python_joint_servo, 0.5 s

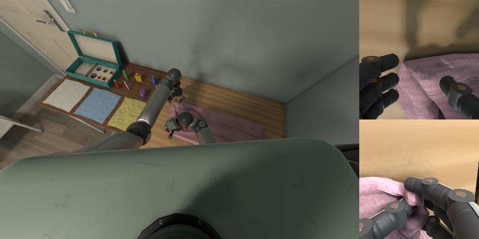R joints -10 -6 -16 101 -45 -71 -9, 391 45 36, 17 42 -89, 35 82 45, 1, tips 0 -11 142, 23 -6 143, 0 7 149, -23 -5 142. L joints 30 -12 -20 59 -13 -91 105, 588 -10 63, 1 0 -100, -38 -93 0, 45, tips 0 33 144, 23 -31 146, 0 -31 146, -23 -31 146. Torso joints 864. Base. Head -4 66. Camera 113 -5 787, 40 -3 -91, -7 -100 0
right.servo_j([-0.182, -0.100, -0.274, 1.761, -0.779, -1.240, -0.150])
right.gripper.move(0.001)
right.move_thumb(0.000, -0.011, 0.142)
right.move_index(0.023, -0.006, 0.143)
right.move_middle(0.000, 0.007, 0.149)
right.move_ring(-0.023, -0.005, 0.142)
left.servo_j([0.523, -0.215, -0.356, 1.028, -0.230, -1.580, 1.829])
left.gripper.move(0.045)
left.move_thumb(0.000, 0.033, 0.144)
left.move_index(0.023, -0.031, 0.146)
left.move_middle(0.000, -0.031, 0.146)
left.move_ring(-0.023, -0.031, 0.146)
torso.move(0.864)
base.move(0.000, 0.000, 0.000)
head.move(-0.070, 1.151)

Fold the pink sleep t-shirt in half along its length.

right.servo_j([-0.182, -0.099, -0.275, 1.759, -0.778, -1.238, -0.150])
right.move_thumb(0.000, 0.006, 0.133)
right.move_index(0.023, -0.011, 0.140)
right.move_middle(0.000, -0.011, 0.140)
right.move_ring(-0.023, -0.009, 0.140)
left.servo_j([0.542, -0.219, -0.349, 0.984, -0.320, -1.559, 1.914])
left.gripper.move(0.046)
left.move_thumb(0.000, 0.032, 0.144)
head.move(-0.073, 1.150)
